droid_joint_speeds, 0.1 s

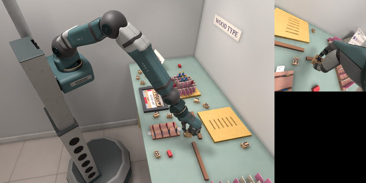R joints 65 59 86 1 1, 348 -584 114, -1 4 -100, 40 -91 -4, 15, tips 16 26 124, 16 67 125, 6 45 63. Torso joints 817. Base. Camera -128 -844 824, 44 61 -66, 79 -62 -5

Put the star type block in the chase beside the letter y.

[-0.27, 0.00, -0.16, 0.53, -0.86, 1.00, 0.000, 0.000, 0.000, 0.000, 0.000, 0.000, 0.000, 0.000, 0.000, 0.000, 0.000, 0.000, 0.00]
